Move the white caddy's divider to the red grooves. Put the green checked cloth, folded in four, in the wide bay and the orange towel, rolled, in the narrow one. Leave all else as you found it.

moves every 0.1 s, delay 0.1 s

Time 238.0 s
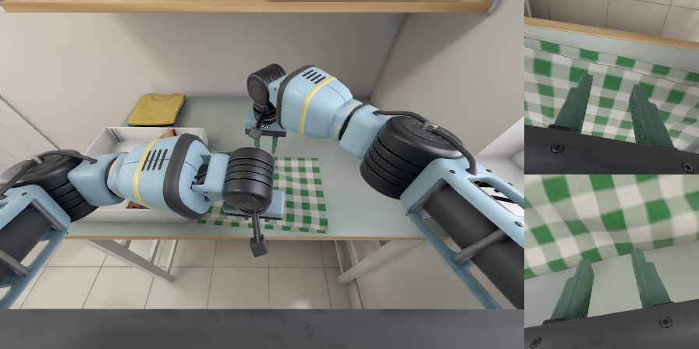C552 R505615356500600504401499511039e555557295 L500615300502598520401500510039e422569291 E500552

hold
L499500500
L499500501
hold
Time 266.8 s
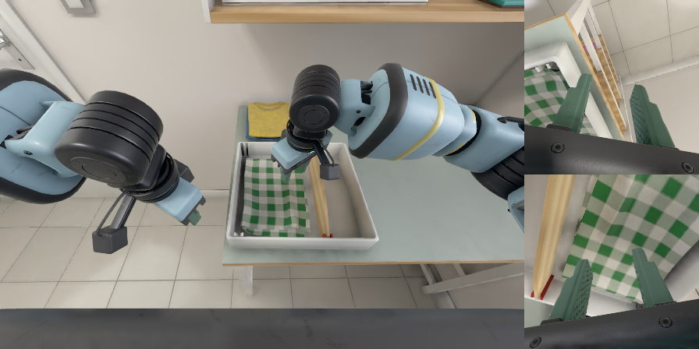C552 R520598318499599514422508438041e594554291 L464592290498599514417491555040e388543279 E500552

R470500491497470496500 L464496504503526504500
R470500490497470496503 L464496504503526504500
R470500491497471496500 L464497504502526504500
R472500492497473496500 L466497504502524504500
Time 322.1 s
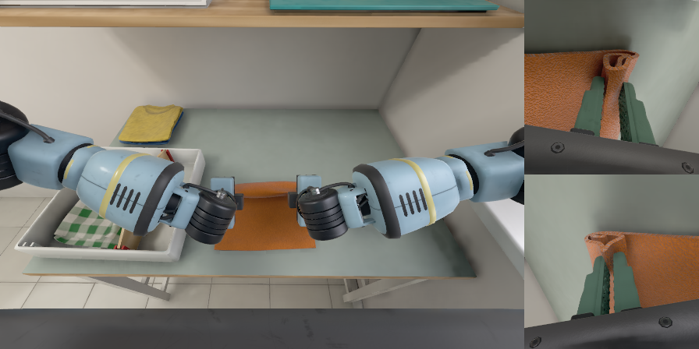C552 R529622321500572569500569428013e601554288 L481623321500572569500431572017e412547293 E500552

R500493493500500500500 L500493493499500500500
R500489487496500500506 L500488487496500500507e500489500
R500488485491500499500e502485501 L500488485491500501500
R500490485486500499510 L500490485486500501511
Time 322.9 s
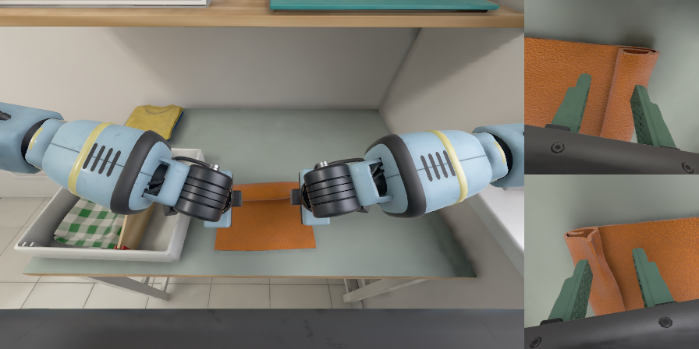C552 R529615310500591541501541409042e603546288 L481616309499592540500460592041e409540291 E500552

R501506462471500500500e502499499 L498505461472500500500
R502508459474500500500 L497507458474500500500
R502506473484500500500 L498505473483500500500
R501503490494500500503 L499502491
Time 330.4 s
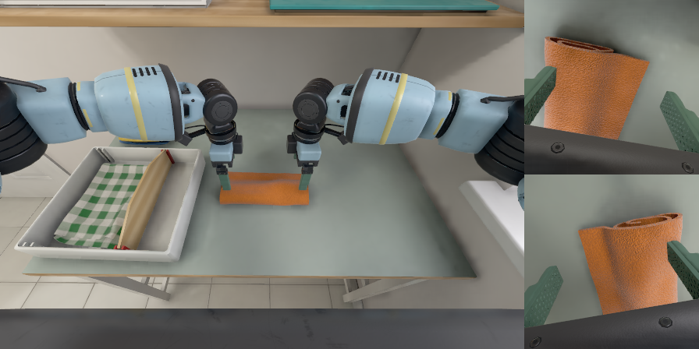C552 R529614332501600498500498400105e593546292 L479615332499600499500501600105e416541294 E500552

R500500494 L500500494
hold
L500500500
R499502500500500500504 L500502499500500500504
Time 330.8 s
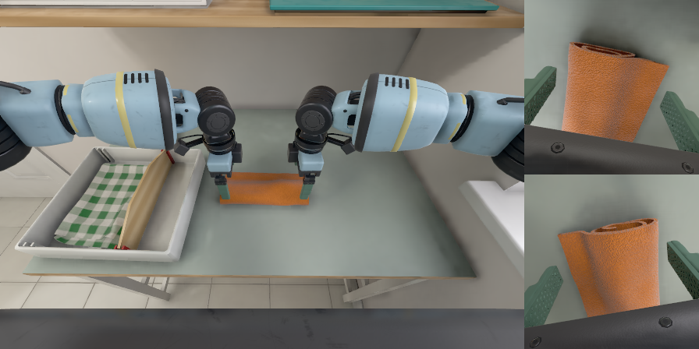C552 R529614327501600499500499400105e596545291 L479615328499600500500500600105e414540293 E500552

R497514498501502500500 L502515499500502499500
R496527497501503500500 L504528500499503499500
R497530498500502500500 L504530500e506515502
R499524500 L502523500500501500500e506510502
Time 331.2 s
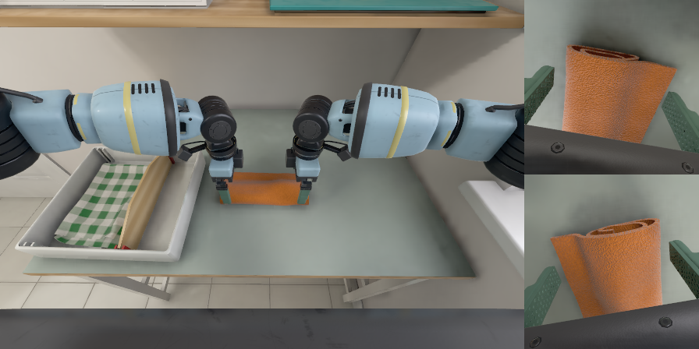C552 R528620326501600500498500400109e595548291 L480621327500600500502500600109e415544294 E500552

R500513499 L500513500
hold
hold
R500501500500500500490 L500501500500500500460
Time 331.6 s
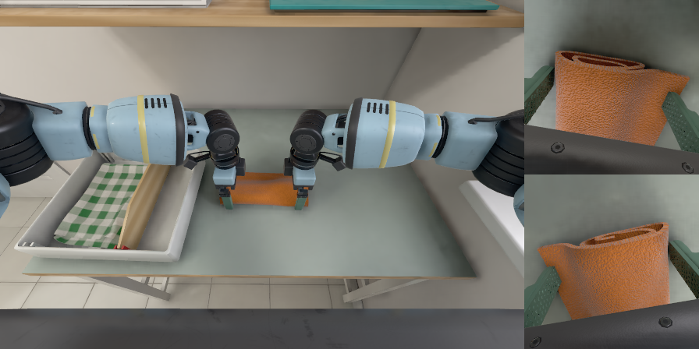C552 R528626326500600500497500400109e594551292 L481627327500600500503500600109e416547294 E500552

R500501500500500500490 L500501500500500500460
R500501500500500500490 L500500500500500500460
R500500500500500500490 L500500499499500500490
R500500500499500500490 L500501499499500500490
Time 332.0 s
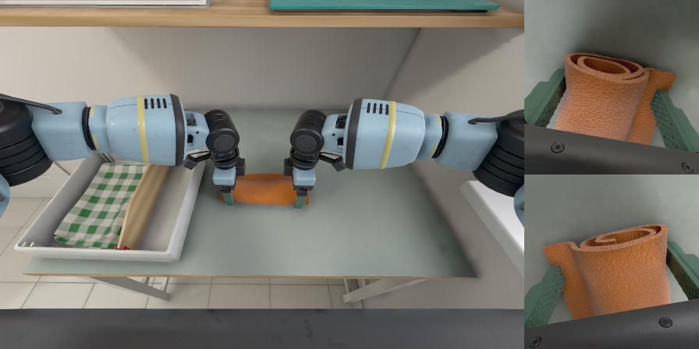C552 R528626326500600500497500400099e594552291 L481627327500600501503499600077e416547294 E500552

R500500500499500500490 L500501500500500500490
R500501500500500500490 L500501500500500500490
R500501500500500500490 L500501500499500500490
R500501500500500500490 L500500500500500500490
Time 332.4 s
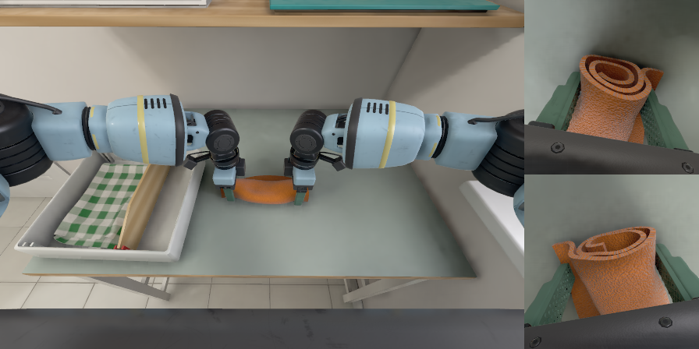C552 R528626326500600500497500400079e594552291 L481627327500600500503500600060e416547294 E500552

R500500500500500500490 L500501500500500500490
R500500499500500500490 L500501500500500500490
R501500500499500500490 L500500500499500500490
R501501500499500500490 L500500499499500500490
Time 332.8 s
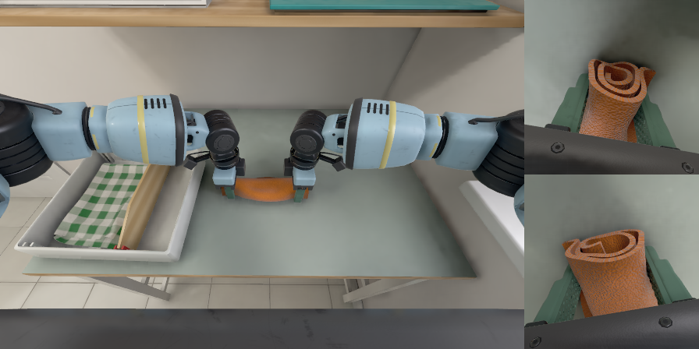C552 R528626326500600500497500400060e594552291 L481627327500600500503500600041e416547294 E500552

R500501500500500500490 L500501499500500500490
R500501500500500500490 L500501500500500500490
R500500500500500500490 L500501500500500500490
R500501500500500500490
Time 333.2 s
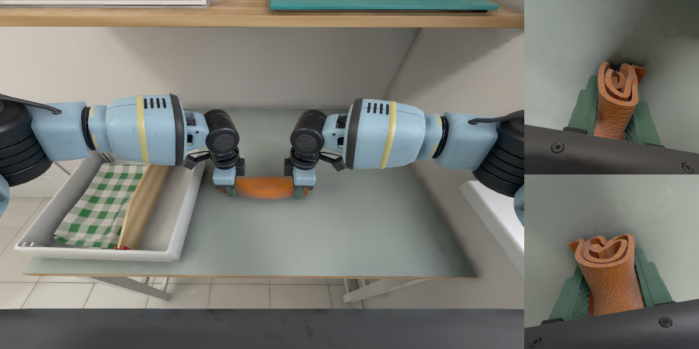C552 R528626326500600500497500400041e594552291 L481627327500600500503500600023e416547294 E500552

R500501500500500500490 L500501500500500500495
R500501500500500500490
R500501499499500500490
R500501499499500500490
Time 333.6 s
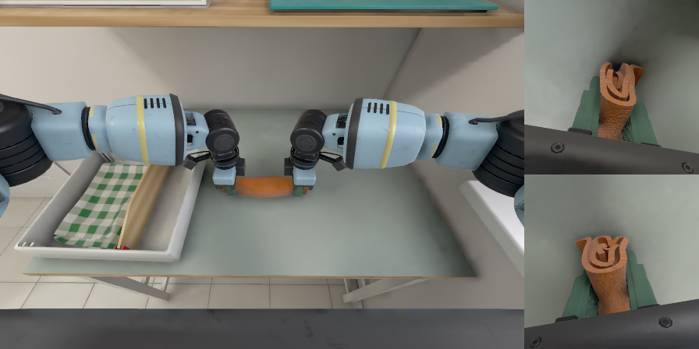C552 R528626326500600500497500400021e594552291 L481627327500600500503500600019e416547294 E500552

hold
hold
hold
R499482493500506500505e505487499 L501481503500506500500
R498463487500512500500e506477499 L502463506500512500500
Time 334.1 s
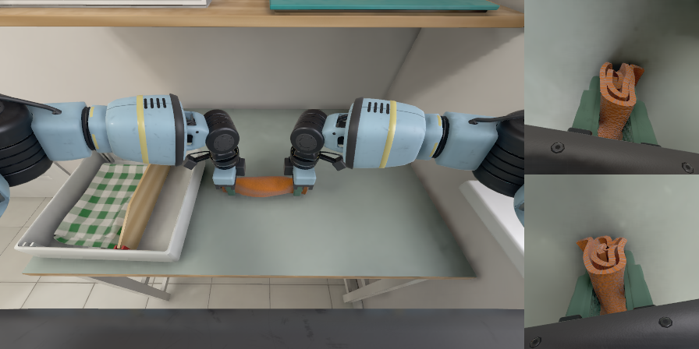C552 R528625325500600499496499400020e594552291 L481626327500600500504500600019e416547294 E500552

R495459485500515500500 L503459508500515501500
R490467485500518500500 L504467507500517501500
R485477486500521500500 L505477508500520500500
R481486486500522500500 L505486509500523500500
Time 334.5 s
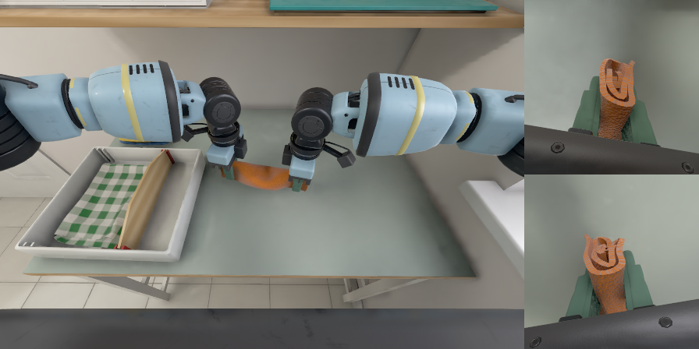C552 R525610319500600501471500404020e596543291 L482610331500600500528500596018e417540294 E500552

R478491486500523500500 L505492509500524500500e508497502
R477493486500525500500e483493505 L506493509500525500500e509496502
R477494486499525500500e482493505 L506493509500525500500e509498502
R478494486499525500500 L506494509500525500500e509499502
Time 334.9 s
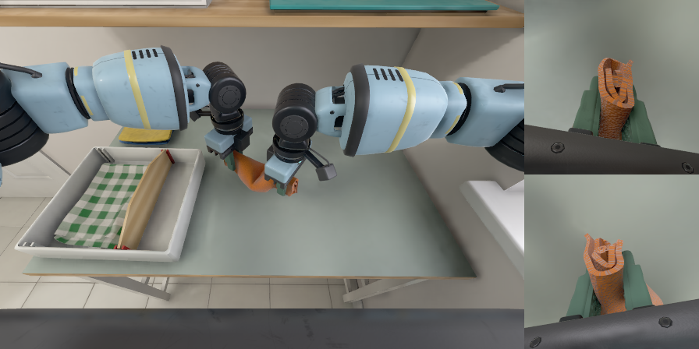C552 R515606313500600500439500421019e590540293 L485606335500600500561500579018e420538295 E500552

R478494486500525500500 L506495508500525500500
R477493486500525500500 L507494508501524500500
R477493485500525501500 L506494509501524500500
R477494485500525501500 L506494509500525500500
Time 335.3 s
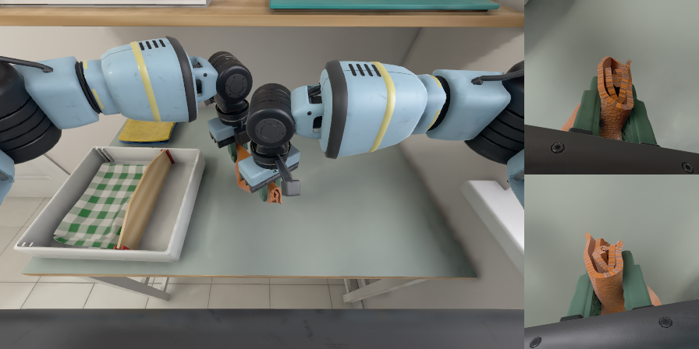C552 R505603306500600500414500449019e582538295 L487603338500600500586500552018e424538295 E500552

R478494486500525500500 L506494509500525500500
R478494486500525500500e478492502 L507494508500525499500e510498501
R477494486500525500500 L506494509500525500500e511497501
R479494487500523500500 L505494508500523500500e510498501
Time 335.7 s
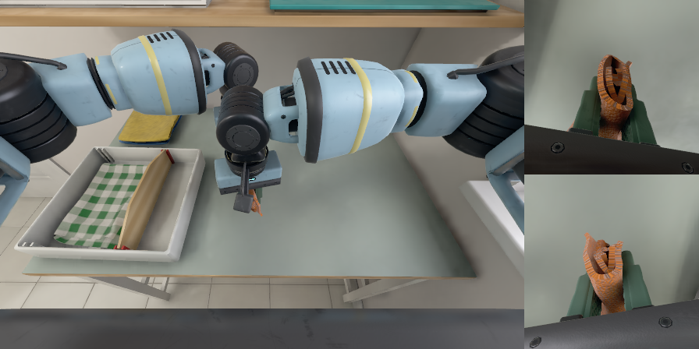C552 R496600300500600500401500484019e573536296 L490601342500600500599500516018e429538296 E500552

R487496491500514500500 L504497505500514500500
L501498502501505500500
hold
L500500500
